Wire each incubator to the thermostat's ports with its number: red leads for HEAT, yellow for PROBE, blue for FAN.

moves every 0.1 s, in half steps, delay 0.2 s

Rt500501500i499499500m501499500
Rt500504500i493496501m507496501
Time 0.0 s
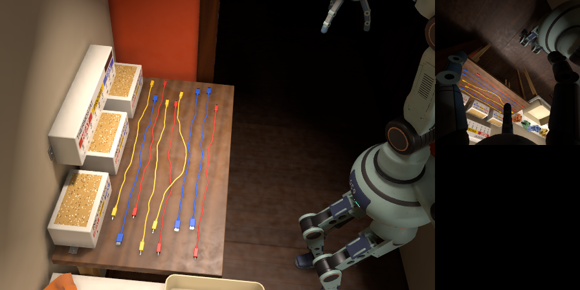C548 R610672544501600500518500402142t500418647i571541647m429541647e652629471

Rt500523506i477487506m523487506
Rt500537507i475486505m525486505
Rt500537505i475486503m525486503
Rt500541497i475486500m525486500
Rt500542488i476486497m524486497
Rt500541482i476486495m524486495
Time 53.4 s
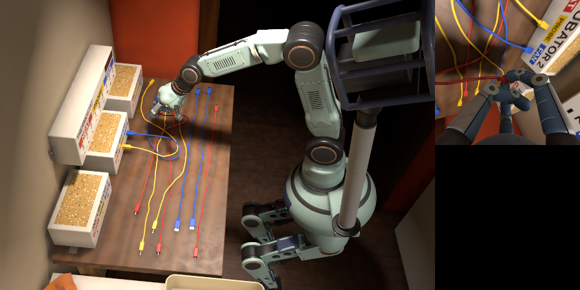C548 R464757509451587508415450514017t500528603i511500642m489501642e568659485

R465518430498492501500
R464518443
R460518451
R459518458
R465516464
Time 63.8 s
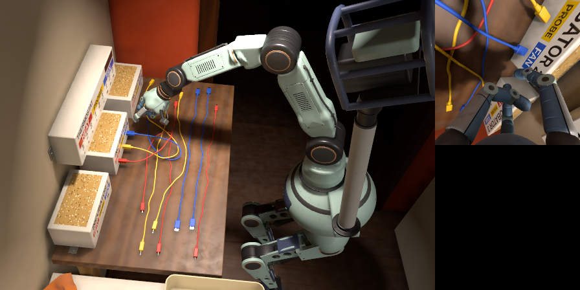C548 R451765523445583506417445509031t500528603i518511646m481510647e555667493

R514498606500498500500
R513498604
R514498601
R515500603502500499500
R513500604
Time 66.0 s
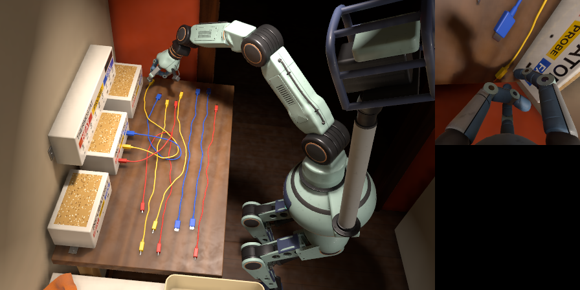C548 R453773580446584504416446506031t500528603i518511646m481510647e545686522

R488524496
R500522500
R508520499
R523514498
R535504497
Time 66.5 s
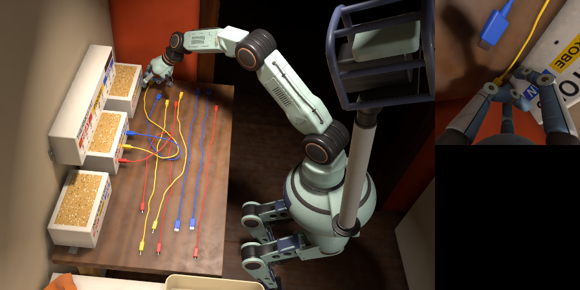C548 R450779578446584505416446506031t500528603i518511646m481510647e543690522

R540500498
R542500497
R541500495
R541500495
R542500497
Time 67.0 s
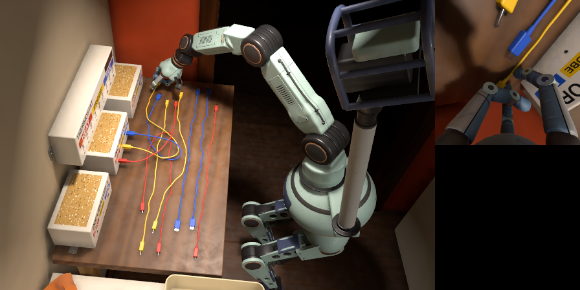C548 R461779577446584505416445506031t500528603i518511646m481510647e548683521

R540500498
R539500496
R539500496
R533490496
R523480498
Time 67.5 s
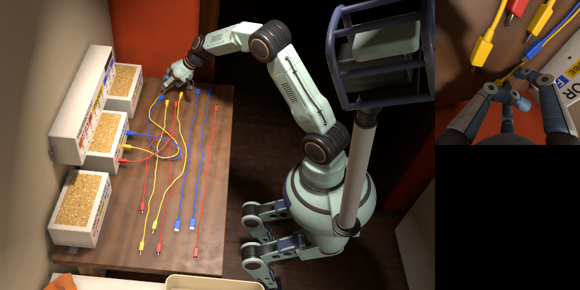C548 R472779577446584505416445506031t500528603i518511646m481510647e553678519

R509470501500504500500
R501470502499512498500
R496478501499522498500
R497490499499532498500
R497496499499538498500
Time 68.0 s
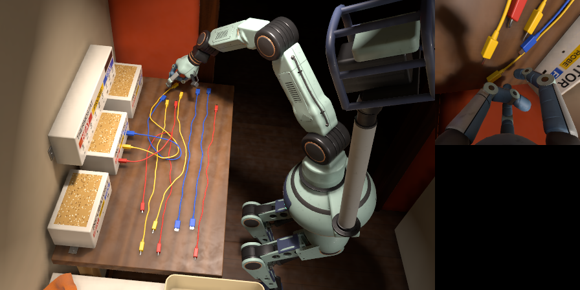C548 R474773577447584509417446514031t500528603i518511646m481510647e556674515

R497496499500540500500
R497496499499540498500
R497496499499538498500
R497496499499538498500
R498498501499540498500
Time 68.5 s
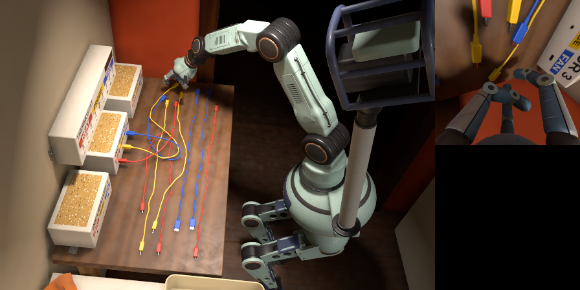C548 R474772577454585527427447543031t500528603i518511646m481510647e555671509

R498496501499540498500
R498496501499540498500
R499496503500540500500
R498498501500540500500
R498496501499540498500
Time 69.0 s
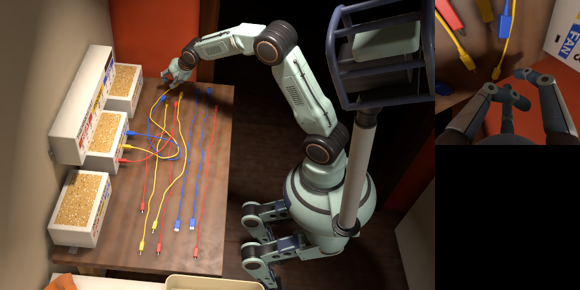C548 R473771577467585541446448566031t500528603i518511646m481510647e553672506

R498496501499538498500
R497496503500538500500
R496496501498540501500
R496496501498540501500
R496498501500538500500
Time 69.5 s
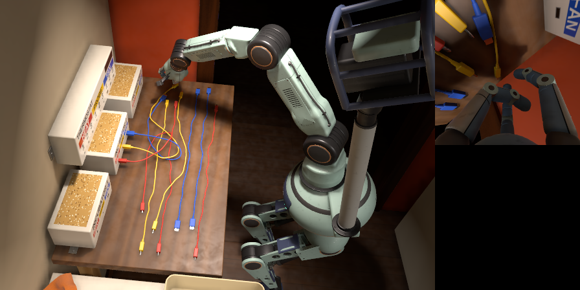C548 R473769578485586549474449582031t500528603i518511646m481510647e548676506

R496498501499538498500
R498496501497538499500
R496498500498538501500
R496498500500538500500
R496500501500538500500
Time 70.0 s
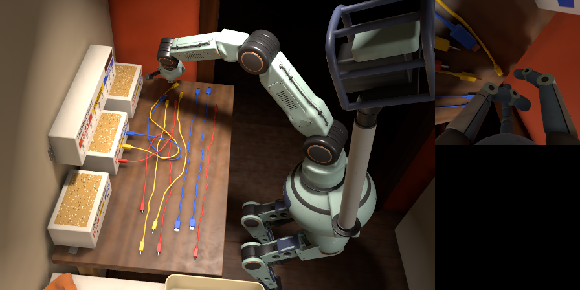C548 R473768578503586550505450586031t500528603i518511646m481510647e541682507

R499502503498536501500
R499510503498524501500
R498516501500510500500
hold
R500504500
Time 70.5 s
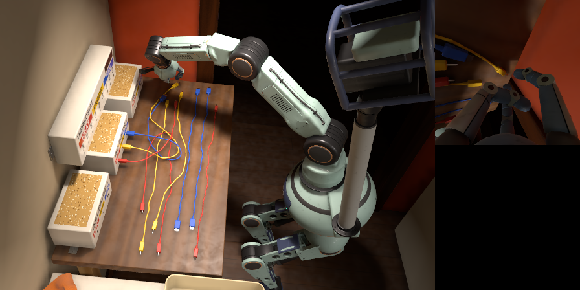C548 R472770579516587547527450583031t500528603i518511646m481510647e536690510

R500500500500500500500
hold
hold
hold
hold
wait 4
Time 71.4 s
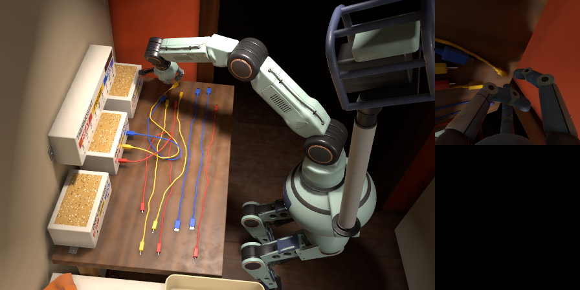C548 R472771579516587547527450582031t500528603i518511646m481510647e536690510

hold
R504514499500504500500
R507526497500506500500
R507532495500504500500
R505532496500504500500
R502524499
R500516500
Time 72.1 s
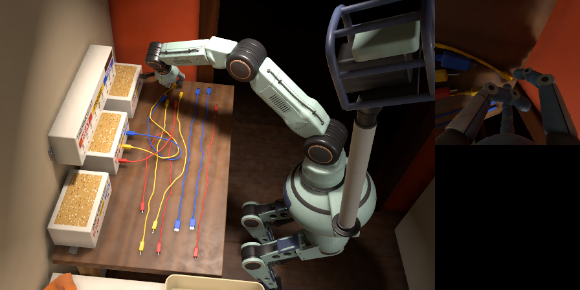C548 R474777578517587547530450581031t500528603i518511646m481510647e535692510

R500508500
hold
hold
Rm501501500
hold
hold
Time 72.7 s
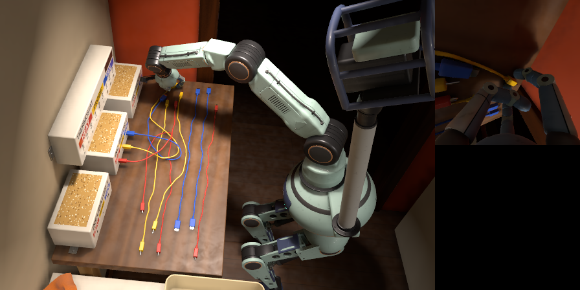C548 R474779578518587546530450581031t500528603i518511646m482511647e534693511

R500498500
hold
R500498500m500499500
hold
hold
Ri492495500m508495500
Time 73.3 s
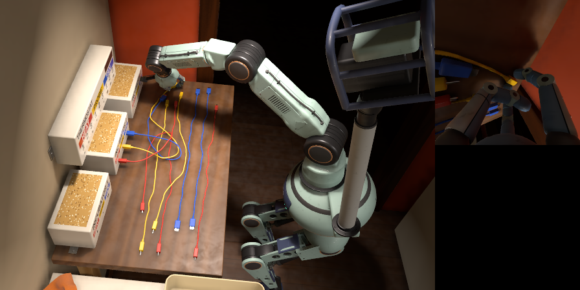C548 R474779578518587546530450581030t500528603i518511646m482511647e534692510

Ri480488489m520488488
Ri480488488m521488488
Ri480489486m521489486
Ri478494486m522494486
Ri476499485m523497486
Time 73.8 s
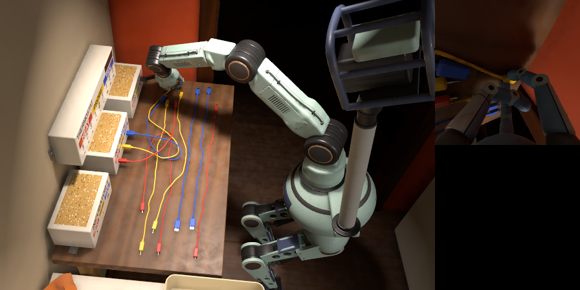C548 R474779578518587547530450581018t500528603i511500642m489501643e534692510

Rm523498486
Rt500500499
hold
hold
hold
hold
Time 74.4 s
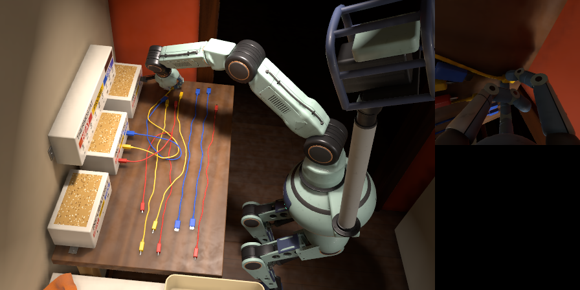C548 R474779578518587547530450581017t500528602i510499641m488501643e534692510

R500486500
R499470498
R500456496
R500450489500496500500
R496448472500484500500
R493452453502470499500
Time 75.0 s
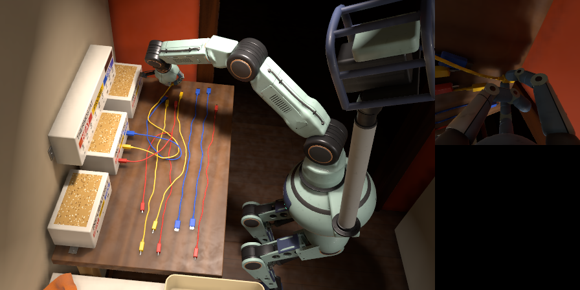C548 R474770577517587547530450582017t500528602i510499641m488501643e536689509

R493456441502464499500
R493460436500464500500
R493462436497464499500
R491460435499462498500
R491460435500462500500
